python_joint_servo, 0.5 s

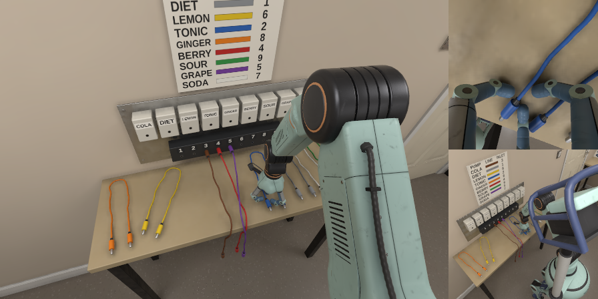R joints 12 34 109 3 29 75, 438 -95 819, -1 0 -100, 1 -100 0, 29, tips 0 -22 132, 19 11 132, -20 11 133. Torso joints 262. Base. Camera 52 187 1515, 69 -20 -69, -28 -96 0
arm.servo_j([0.201, 0.596, 1.903, 0.061, 0.507, 1.306])
arm.gripper.move(0.029)
arm.move_thumb(0.000, -0.022, 0.132)
arm.move_index(0.019, 0.011, 0.132)
arm.move_middle(-0.020, 0.011, 0.133)
torso.move(0.262)
base.move(0.000, 0.000, 0.000)

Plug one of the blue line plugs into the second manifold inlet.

arm.servo_j([0.201, 0.596, 1.902, 0.061, 0.508, 1.306])
arm.gripper.move(0.014)
arm.move_thumb(0.000, -0.015, 0.132)
arm.move_index(0.013, 0.008, 0.132)
arm.move_middle(-0.012, 0.007, 0.133)
